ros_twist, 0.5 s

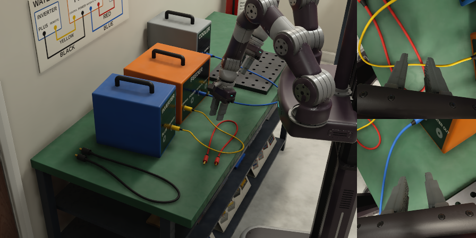R 304 -351 1015, 41 45 -79, 74 -67 0, 32. L 375 -30 973, 18 17 -97, 71 -70 1, 32. Base. Camera 283 1579 2019, 12 -82 -55, -99 -16 2

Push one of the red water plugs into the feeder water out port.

right_twist: {linear: {x: -0.074, y: 0.144, z: 0.013}, angular: {x: 0.00, y: 0.00, z: 0.71}}
right_gripper: {position: 0.032}
left_twist: {linear: {x: -0.024, y: 0.116, z: -0.009}, angular: {x: 0.22, y: -0.15, z: 0.64}}
left_gripper: {position: 0.032}
cmd_vel: {linear: {x: 0.000, y: 0.000}, angular: {z: 0.000}}
